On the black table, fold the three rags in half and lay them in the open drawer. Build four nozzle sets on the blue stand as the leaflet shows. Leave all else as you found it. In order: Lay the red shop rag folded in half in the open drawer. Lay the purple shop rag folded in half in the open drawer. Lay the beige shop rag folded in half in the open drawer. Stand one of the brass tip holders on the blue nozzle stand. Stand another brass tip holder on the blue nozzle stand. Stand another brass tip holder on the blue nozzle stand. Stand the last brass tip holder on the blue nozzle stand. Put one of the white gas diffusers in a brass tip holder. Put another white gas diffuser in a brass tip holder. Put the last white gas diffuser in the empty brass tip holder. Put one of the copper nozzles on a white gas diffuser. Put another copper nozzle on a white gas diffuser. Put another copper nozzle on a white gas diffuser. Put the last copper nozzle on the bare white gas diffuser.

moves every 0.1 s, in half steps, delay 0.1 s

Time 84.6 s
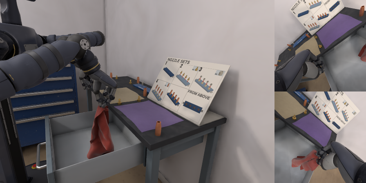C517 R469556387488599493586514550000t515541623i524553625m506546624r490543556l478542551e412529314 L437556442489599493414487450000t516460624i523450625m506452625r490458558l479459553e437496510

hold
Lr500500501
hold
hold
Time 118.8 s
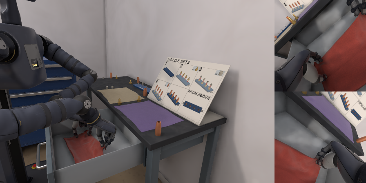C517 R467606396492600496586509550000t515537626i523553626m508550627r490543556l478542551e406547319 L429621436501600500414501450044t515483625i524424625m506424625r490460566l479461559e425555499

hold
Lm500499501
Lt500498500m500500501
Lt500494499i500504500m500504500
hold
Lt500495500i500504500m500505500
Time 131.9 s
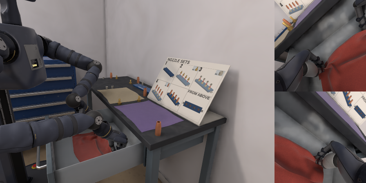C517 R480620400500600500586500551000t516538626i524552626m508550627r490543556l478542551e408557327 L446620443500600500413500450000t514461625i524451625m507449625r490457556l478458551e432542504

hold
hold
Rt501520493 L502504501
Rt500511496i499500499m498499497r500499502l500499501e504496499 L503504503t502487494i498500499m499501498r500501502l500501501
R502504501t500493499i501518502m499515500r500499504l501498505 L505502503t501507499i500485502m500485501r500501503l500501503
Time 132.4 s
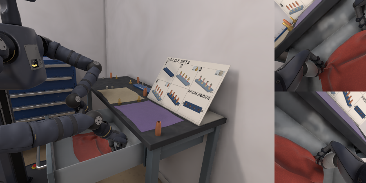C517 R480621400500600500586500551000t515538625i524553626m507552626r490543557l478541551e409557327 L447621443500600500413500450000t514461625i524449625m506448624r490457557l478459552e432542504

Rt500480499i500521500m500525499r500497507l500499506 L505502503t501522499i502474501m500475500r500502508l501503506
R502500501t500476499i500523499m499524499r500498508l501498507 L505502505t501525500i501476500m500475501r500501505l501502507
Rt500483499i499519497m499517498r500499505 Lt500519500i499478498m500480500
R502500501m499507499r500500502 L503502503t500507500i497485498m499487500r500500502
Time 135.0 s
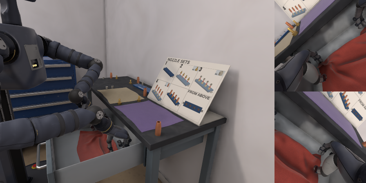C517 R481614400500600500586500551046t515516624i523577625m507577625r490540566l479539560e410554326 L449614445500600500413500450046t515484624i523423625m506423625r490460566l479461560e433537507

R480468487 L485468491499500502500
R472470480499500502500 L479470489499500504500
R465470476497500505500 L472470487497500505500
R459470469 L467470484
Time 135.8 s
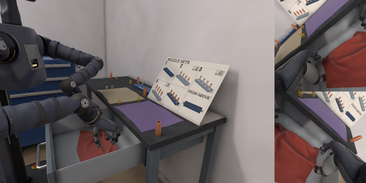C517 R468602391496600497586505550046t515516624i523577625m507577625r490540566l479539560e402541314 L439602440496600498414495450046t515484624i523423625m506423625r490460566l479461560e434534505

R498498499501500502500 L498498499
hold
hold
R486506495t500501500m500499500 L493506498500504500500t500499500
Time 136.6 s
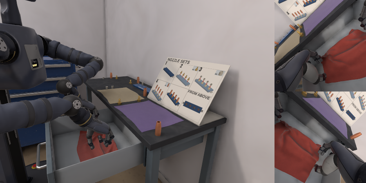C517 R460605388497600498586504550040t515520624i523575625m507575625r490540566l478539559e396537310 L435605438497600499410497457041t515480624i523424625m506425625r490460566l478461559e434536503

R462532487m500501500 L481532492501522496500
R475532492501500498500i500501501 L488532495501520496500
R486532495501500498500 L493532498501516498500e500502492
R495534497 L498532499502510499500e498506494
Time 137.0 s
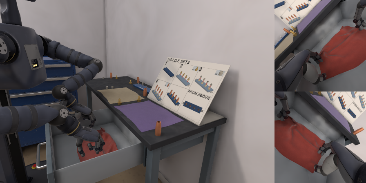C517 R453612386500600500586500550041t515519624i524575626m507575625r490540566l478539560e392537309 L432613437500600500404500472040t515481624i524425625m506425625r490460567l478461560e433538501

R498534499 L500532500r500500499e490524503
R499530502 L500530500e486534508
R501524502 L501524502e486530510
R500518500 L501518502
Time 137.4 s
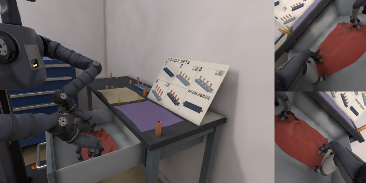C517 R453618386500600500586500550041t515519624i524574626m507575625r490540566l478539560e392541310 L432618437500600500403500474040t515481624i524425625m506425625r490460566l478461560e431544502

R499514498 L500514500
R500510500 L500510500
L498506501
R500502500
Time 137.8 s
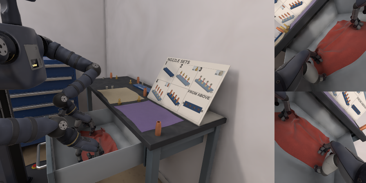C517 R453621386500600500586500550041t515519624i524574626m507575625r490540566l478539560e392542311 L432621437500600500404500474040t515481624i524425625m506425625r490460566l478461560e430545502

hold
L500502500i499500500
Lt500501501
Rt500504500i500495499m500496500 Lt500497500i499504500m500503500
Rt500505500i500494499m500495500 Lt500496500i500504500m500504500
Ri500495500 Lt500495500i500504500m500504500
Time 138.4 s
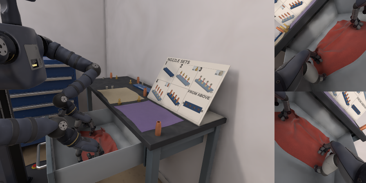C517 R453621386500600500586500550037t515520624i524572625m507573625r490540566l478539560e392542311 L432621437500600500404500474038t515480624i523427625m506427625r490460566l478461560e430545502

Rt500504500i500496500m500495500 Li500504500m500504500
Rt500503500i500496500m500496500 Lt500496500i500504500m500504500
Rt500503500i500495500m500495500 Lt500496500i500504500m500504500
Rt500504500i500496500m500495500 Lt500496500i500504500m500504500
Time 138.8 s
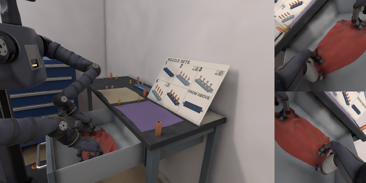C517 R453621386500600500586500550027t515524624i524566625m507567625r490540566l478539560e392542311 L432621437500600500404500474029t515475624i523431625m506432625r490460566l478461560e430545502

Ri500496500m500496500 Lt500496500i500504500m500504500
Rt500504500i500496500m500495500 Lt500496500i500504500m500504500
Rt500504500i500496500m500495500 Lt500496500i500504500m500504500
Rt500504500i500496500m500495500 Lt500496500i500504500m500504500
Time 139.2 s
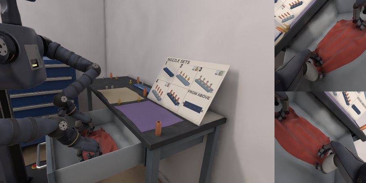C517 R453621386500600500586500550018t515528624i524561625m507562625r490540566l478539560e392542311 L432621437500600500404500474019t515471624i523436625m506437625r490460566l478461560e430545502

Rt500504500i500495500m500495500 Lt500496500i500504500m500504500
Rt500504500i500495500m500495500 Lt500496500i500504500m500504500
Rt499504500i500495500m500495500 Lt500496500i500504500m500504500
Rt499504500i500495500m500495500 Lt500496500i500504500m500504500
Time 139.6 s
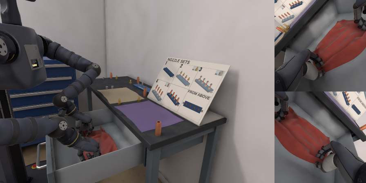C517 R453621386500600500586500550008t515533624i524556625m507556625r490540566l478539560e392542311 L432621437500600500404500474010t515467624i523441625m506442625r490460566l478461560e430545502

Rt500505500i500495500m500495500 Lt500495500i500504500m500504500
Rt500505500i500494500m500495500 Lt500495500i500505500m500505500
Rt500506500i500494499m500494500 Lt500494500i500505500m500505500
Rt500507500 Lt500493500i500506500m500506500
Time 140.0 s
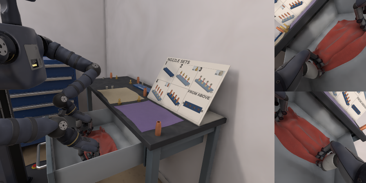C517 R453621386500600500586500550001t515535625i524551626m507551626r490540566l478539560e392542311 L432621437500600500404500474004t515464625i524445626m506445626r490460566l478461560e430545502

Rt500506498i499497499m499497498 Lt500497499i500507499m500506499
Rt501516495i497493497m499492496r500500498l501500498 L500504500500500500500i500508498m500507499
Rt501523492i496490496m498488494r500500497 Lt501488496i499505498m499505497l501500499
Rt502525490i496488495m498487493l501501497 Lt502479494i497507497m499507496r500500498l501500497
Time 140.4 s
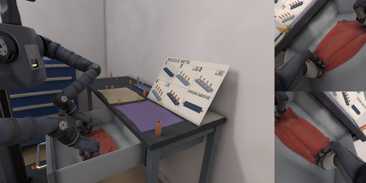C517 R453621386500600500586500550000t516536625i524549625m507550626r490540566l479539559e392542311 L432621437500600500404500474002t514466626i525450626m507449627r490460566l478461560e430545502

Rr500500497l501500497 Lt503472491i496509496m499510494r500500497
Rt502525490r500500497l501500497 Lt503473490i496511495m499511494r500500497
Rr500500497l500500498 L498506501r500500497l501500497
Rr500500497l500500498 Lr500500497
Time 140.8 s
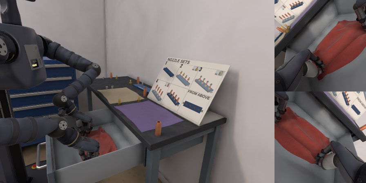C517 R453621386500600500586500550000t516536625i524548625m508549626r490540561l479539555e392542311 L432621437500600500404500474000t514461625i523449626m508447626r490460562l479461557e430545502

Rr500500497l500500498 Lr500500497
Rl500501498 Lr500500497l500500498
Rr500501497l500501498 Ll500500498
Rl500501498 Lr500499497l500500498
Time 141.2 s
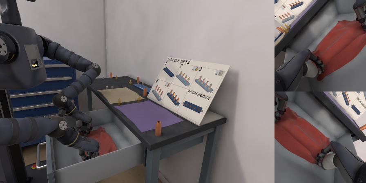C517 R453621386500600500586500550000t516536625i524548625m508549626r490540558l479540553e392542311 L432621437500600500404500474000t513462625i523450625m508447626r491460559l479461554e430545502

Li498510496l500499498
Rr499501499l500501499
Lr499499499
Rr499502499 Ll500499499
Lr499499499
Lr500498499l500499499
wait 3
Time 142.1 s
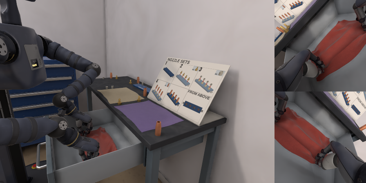C517 R453621386500600500586500550000t516536625i524548625m508549626r490543556l478541551e392542311 L432621437500600500404500474000t513462625i524451625m507447626r490457556l478458551e430545502

R500500500 L501500502
R500496500 L501496502
R500488500 L500488500
R500480500 L500480500
R500476500 L500476500
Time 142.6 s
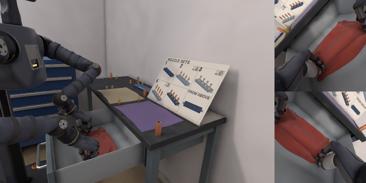C517 R453618386500600500586500550000t516537625i524548625m508549626r490543556l478541551e392540310 L432618437500600500404500474000t513462625i524451625m508447626r490457556l478458551e431544502

R500476500 L500476500
R502474501 L502476501499498502500
R505472503499500502500 L502474501499496504500
R507470504497500505500 L502472501499494504500e507484504
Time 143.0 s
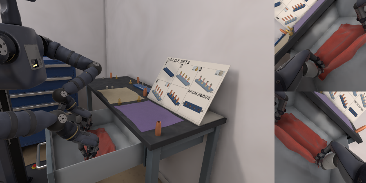C517 R453613386499600499586501550000t516537625i524548625m508549626r490543556l478541551e392538309 L432613437499600500404498472000t513462625i524451625m508447626r490457556l478458551e432542504

R510470506497500505500 L502470501499492504500e507482504
R512470505497500505500 L504468501497492505500
R514468507497500505500 L505468503497494505500
R512472507497500505500 L505474503499494504500
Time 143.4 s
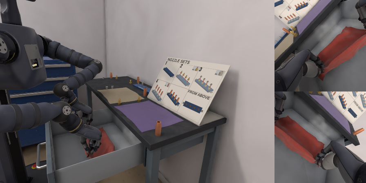C517 R456606387496600497586505550000t516537625i524548625m508549626r490543556l478541551e395537310 L433606437495600498406495467000t513462625i524451625m508447626r490457556l478458551e433539505

R510480506 L504480501
R505490503 L502490499501498502500
hold
hold
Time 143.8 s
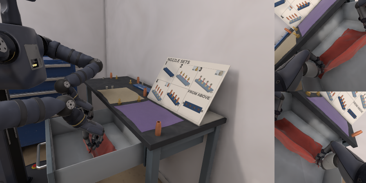C517 R457604388494600497586507550000t516537625i524548625m508549626r490543556l478541551e397537310 L433604437494600498406493465000t513462625i524451625m508447626r490457556l478458551e433538506

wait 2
R502488499 L501488502500498500500
R507472502 L503472503500496500500
R509454504 L505456503500494500500
R512444505 L507444502500494500500e511470501
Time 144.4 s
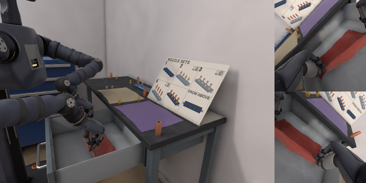C517 R458600388494600497586507550000t516537625i524548625m508549626r490543556l478541551e397535310 L434600437494600498407493464000t513462625i524452625m508447626r490457556l478458551e433536506

R511438503 L506438500500494500500e514460496
R511438503 L504438501500492500500e518440491
R509438502 L502438499500492500500e520424489
R507438502 L502436499500492500500e517414487
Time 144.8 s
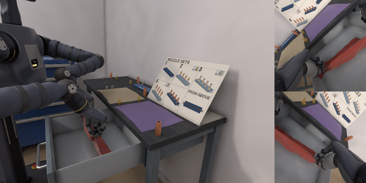C517 R460587389494600497586506550000t516537625i524548625m508549626r490543556l478541551e400531309 L435587438494600497409494458000t513462625i524452625m508447626r490457556l478458551e437524505

R506438500 L499436498500492500500e512410484
R506438500e506488498 L499438496501492502500e508406481
R506436500e512482499 L498438494501492502500e501404481
R504440501 L497440495500492500500e498426486
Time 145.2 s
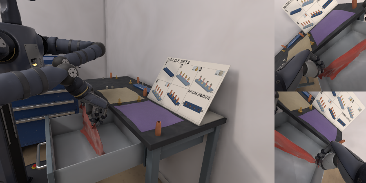C517 R462572389494600497586507550000t516537625i524548625m508549626r490543556l478541551e402528309 L435572437494600497412493453000t513462625i524452625m508447626r490457556l478458551e439504501

R504450499 L497450497500494500500e496454493
R502464499 L498464499
R500482500 L498482501501498502500
R500492500 L500492500
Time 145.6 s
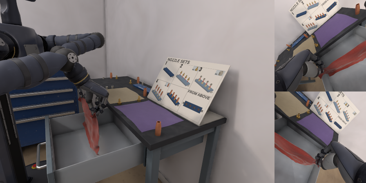C517 R462564388494600497586507550000t516537625i524548625m508549626r490543556l478541551e403526309 L434564436494600496414493450000t513462625i524452625m508447626r490457556l478458551e438498500

hold
hold
hold
hold
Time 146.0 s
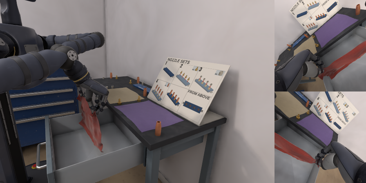C517 R462564388494600497586507550000t516537625i524548625m508549626r490543556l478541551e403525309 L434564436494600496414493450000t513461625i524451625m507447626r490457556l478458551e438498500

hold
hold
hold
hold
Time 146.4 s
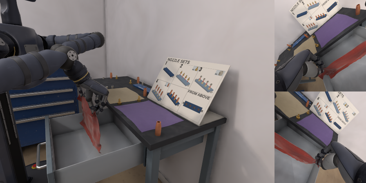C517 R462564388494600497586507550000t516537625i524548625m508549626r490543556l478541551e403525309 L434564436494600496414493450000t513461625i524451625m507447626r490457556l478458551e438498500

hold
hold
hold
hold
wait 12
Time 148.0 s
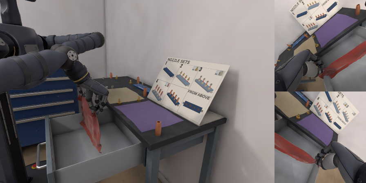C517 R462564388494600497586507550000t516537625i524548625m508549626r490543556l478541551e403526309 L434564436494600496414493450000t513461625i524451625m507447626r490457556l478458551e438498500

hold
hold
hold
hold
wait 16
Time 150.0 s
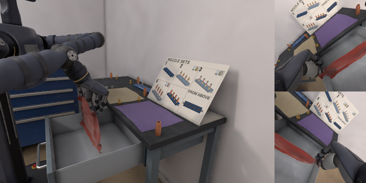C517 R462564388494600497586507550000t516537625i524548625m508549626r490543556l478541551e403526309 L434564436494600496414493450000t513461625i524451625m507447626r490457556l478458551e438498500

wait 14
L499500498
R494504493 L497504495e502514493
R486508485499500502500 L494510491e504526491
R479514476 L493518487e503538489
R478520473499500502500e466470482 L494524483499500502500e505536486
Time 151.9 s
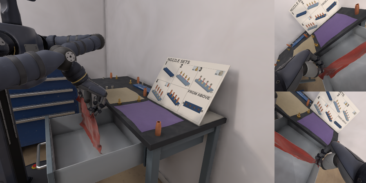C517 R460566386493600496586508550000t516537625i524548625m508549626r490543556l478541551e399523307 L433566435494600496414493450000t513461625i524451625m507447626r490457556l478458551e439503498

R481522476499500502500 L496526485e503530489
R485524483499500502500 L497526490499500502500e502534493
R492530492 L498530494499500502500e501548502
R499530498499500502500 L501530498e500546506
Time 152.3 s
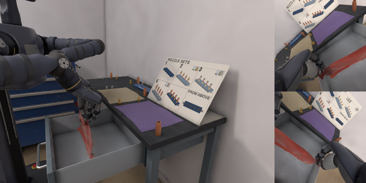C517 R456571382492600495586510550000t516537625i524548625m508549626r490543556l478541551e395518305 L433572432491600496414490450000t513461625i524451625m507447627r490457556l478458551e439511497

R507532502 L505532503498500501500e496546509
R512534507 L508534506e495546512
R515534509 L508534508e493550514
R515530511501500498500 L510530508501500498500e494538510
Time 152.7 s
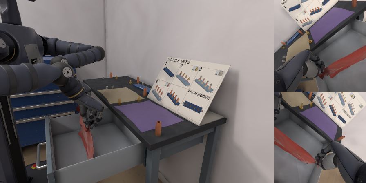C517 R458578383491599495586511550000t516537625i524548625m508549626r490543556l478541551e397523306 L434579433491599495414490450000t513461625i524451625m507447626r490457556l478458551e438521499

R518528512 L513528509e496518507
R520528511501500498500 L515528509501500498500e501492504
R522526513503500495500 L517526510501500496500e504474499
R522524515 L518524512503500495500e503484503
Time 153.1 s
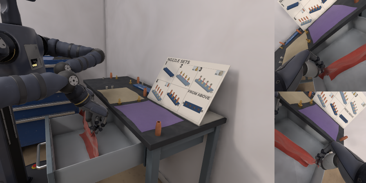C517 R463584385493600496586508550000t516537625i524548625m508549626r490543556l478541551e400529309 L437585435493600496414492450000t513461625i524452625m507447626r490457556l478458551e438521500

R522524515501500496500 L518524512e499500504
R522526515501500498500 L518526512501500498500e498508509
R522526513503500497500 L520526511501500496500e499504504
R522526513503500495500 L518524512e497508505
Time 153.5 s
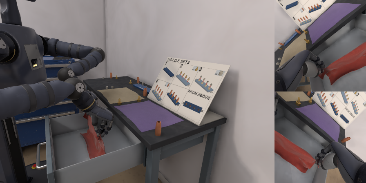C517 R468590388495600497586506550000t516537625i524548625m508549626r490543556l478541551e402535312 L441590437496600497414495450000t513461625i524452625m507447626r490457556l478458551e438521501

R520526513 L518524512503500497500e498510507
R520528513501500496500 L518526512503500495500e499508502
R520528513503500495500 L517526510
R522526513503500495500 L517524510501500496500
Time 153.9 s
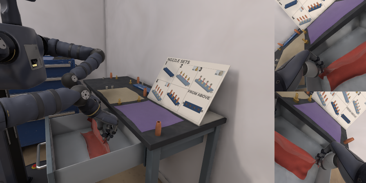C517 R472596391498600499586502551000t516537625i524548625m508549626r490543556l478541551e404540315 L446596439498600499414498450000t513461625i524452625m507447626r490457556l478458551e438523502

R521526511503500495500 L518526512503500495500e495520505
R520528513503500495500 L518528512503500495500e494526508
R520528513503500495500 L518526512503500495500e496516501
R518526512502500493500 L517526510505500495500e498512499
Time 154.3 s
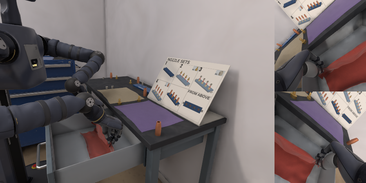C517 R477601394501600501586498551000t516537625i524548625m508549626r490543556l478541551e406545318 L449601442502600501414502450000t513461625i524452625m507447626r490457556l478458551e437527503

R515522509503500495500 L515522509503500495500e497512497
R510516508503500495500 L510516506501500496500e498508501
Le499502498
R501502502 L501502502
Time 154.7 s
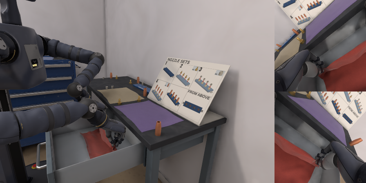C517 R480605395505600502586495551000t516537625i524548625m508549626r490543556l478541551e406548320 L452605443505600503414505450000t513461625i524452625m507447626r490457556l478458551e436528503

hold
hold
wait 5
R495500495499500502500 L495500497
R485502491499500504500 L488502493499500502500
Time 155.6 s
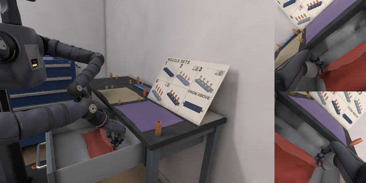C517 R479605395504600502586496550000t516537625i524548625m508549626r490543556l478541551e406548319 L452605443505600502414505450000t513461625i524452625m507447626r490457556l478458551e436528503

R478504487497500505500 L480506489498500507500
R471508485496500507500 L476508486496500507500
R468510481 L473510484
R466512480 L473512482
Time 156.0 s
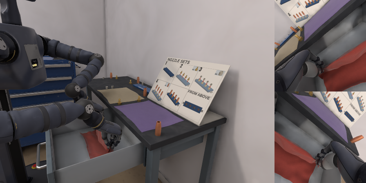C517 R473607392500600500586500551000t516537625i524548625m508549626r490543556l478541551e403545317 L447607440501600500414501450000t513461625i524452625m507447626r490457556l478458551e436531502

R468516479 L471516483e493528481
R471520483 L473518484e487542491
R478522487 L479522489e484544496
R485522491 L488524495e485538498
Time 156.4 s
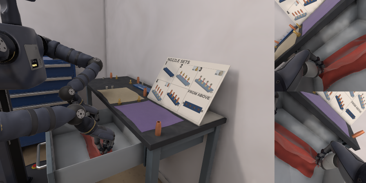C517 R467611388500600500586500551000t516537625i524548625m508549626r490543556l478541551e399543314 L441611437501600500414501450000t513461625i524452625m507447627r490457556l478458551e433538499

R491524496 L493524498e487532499
R493526498 L494526500e488528501
R498524499 L498524501e490520501
R500522500 L500522500
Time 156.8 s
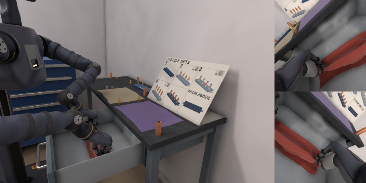C517 R466616387500600500586500551000t516537625i524548625m508549626r490543556l478541551e398544314 L440616437501600500414501450000t513461625i524452625m507447627r490457556l478458551e431544499

R503520503 L503520503
R507518504 L505518505
R507512504 L507514504
R507508504 L507510504
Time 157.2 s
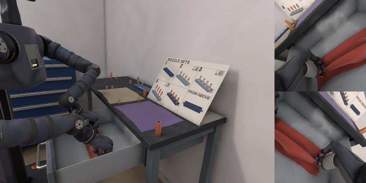C517 R467620388500600500586500551000t516537625i524548625m508549626r490543556l478541551e398547316 L441620437501600500414501450000t513461625i524452625m507447627r490457556l478458551e430546500

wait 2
R500502500
hold
Rt502524491i496490496m497489494 Lt504476491i497508497
R498502499t501514495i499498499m498498497r500499502l500500501 L498502499t504487494i499500499m498504496r500501502l500501501
R495502497t500496499i502517503m499514500r500499503l500499503 L495502497t503506499i501484502m499488499r500501504l501502506
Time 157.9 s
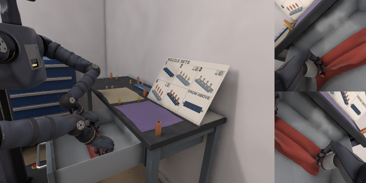C517 R468620389500600500586500551000t516537625i524548625m508549626r490543556l478541551e398548316 L442620437501600500414501450000t513461625i523452625m507447627r490457556l478458551e430546500

R495502497t499482499i501525501m501525499r500498508l500499505 L495500497t502520500i501475501m499483499r500503507l501502505
R495500497t500479499i500526500m499523499r500499505l501499504 L495500497t502525500m500479500r500502508l500501504
R495498497i499518497m499517500 L495500497t500518500i499484499m500485500r500501505
R495500497t500493500i499510498m499507500r500500502l500500502 L495500497i499493499m500492500r500500503l500500502e494512502
